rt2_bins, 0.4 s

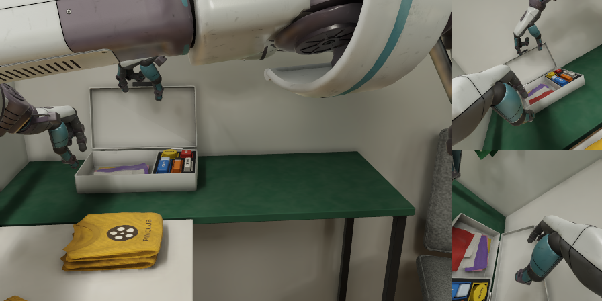R 860 180 250, 42 -17 -89, 68 71 18, 56, tips 21 5 153, 21 110 155, 9 55 92. L 691 391 155, 23 -32 -92, -80 47 -37, 20, tips 21 -29 154, 22 -87 155, 9 -54 93. Base. Camera -345 500 519, 84 -41 -35, -44 -90 -1

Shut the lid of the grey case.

0 163 117 142 100 124 166 135 128 128 128 128 128 128 128 128 128 128 128 128 128 127 128 211 128 128 128 128 128 128 128 128 128 128 128 128
